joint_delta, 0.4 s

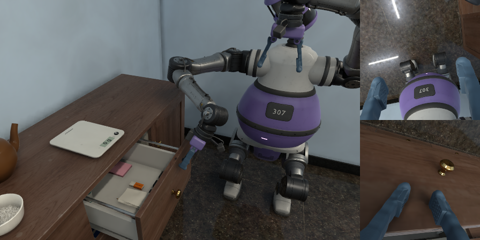R joints 94 36 -102 85 66 -87 -42, 614 -297 169, 29 -38 -88, 96 11 27, 31. L joints 146 -10 -122 53 -24 100 -129, 442 -51 510, 0 0 -100, 0 -100 0, 100. Torso joints 26. Camera 1236 -69 753, -79 -32 -52, -37 93 0

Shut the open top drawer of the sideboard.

R511554457505432490447499 L500500500500500500500500
